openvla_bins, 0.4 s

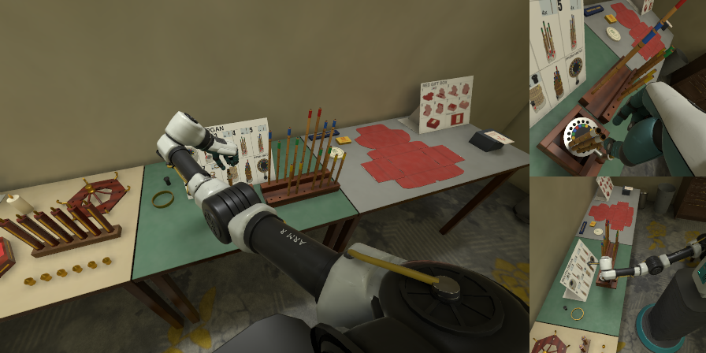R -132 -41 772, 3 71 71, 88 -35 32, 10, tips 15 29 125, 15 65 125, 6 43 71, -10 41 64, -22 39 59. Base. Head -32 44. Camera 762, 0 -72 -70

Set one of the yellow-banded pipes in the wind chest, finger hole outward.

149 65 74 116 109 99 25 128 128 128 128 127 128 128 129 130 128 127 129 129 128 129 128 128 128 128 128
